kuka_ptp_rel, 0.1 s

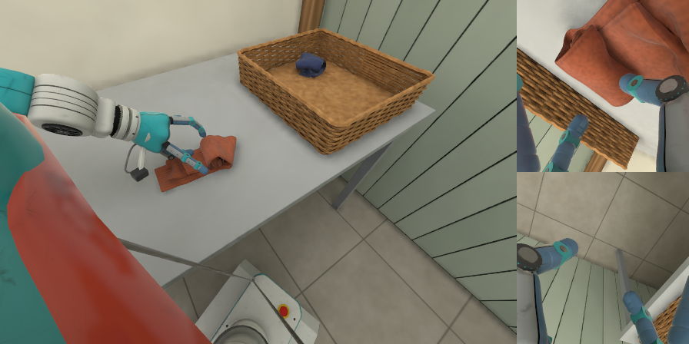R joints 64 60 -66 116 82 -87 16, 402 -239 259, 0 -1 -100, 62 78 0, 60, tips 0 -37 124, 96 0 109, 0 36 123, -92 0 112. L joints -23 62 -30 119 7 -21 36, 290 353 67, 66 -28 -70, -64 29 -71, 43, tips 0 28 123, 95 0 110, 0 -28 123, -96 0 108. Torso joints 579. Base. Head 37 54. Camera 133 44 383, 46 35 -81, 60 -80 0

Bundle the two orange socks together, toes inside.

R: GRIP(59.4)
L: PTP_REL {A1 1.60, A2 1.92, A3 -0.94, A4 1.56, A5 2.42, A6 -2.74, A7 0.26}
L: GRIP(47.9)
L: SET_middle({middle_x 0.0, middle_y -1.1, middle_z 0.0})
